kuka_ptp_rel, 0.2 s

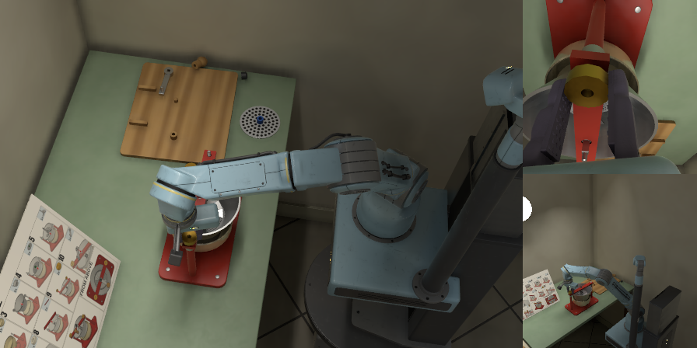R joints -60 35 -49 82 0 90 54, 523 276 193, 0 0 -100, 95 33 0, 30. Torso joints 401. Base. Camera 324 932 1473, 4 -55 -84, -99 -13 4

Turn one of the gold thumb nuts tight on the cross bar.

PTP_REL {A1 -2.84, A2 1.97, A3 -6.70, A4 0.83, A5 3.33, A6 1.78, A7 19.20}
GRIP(0.0)
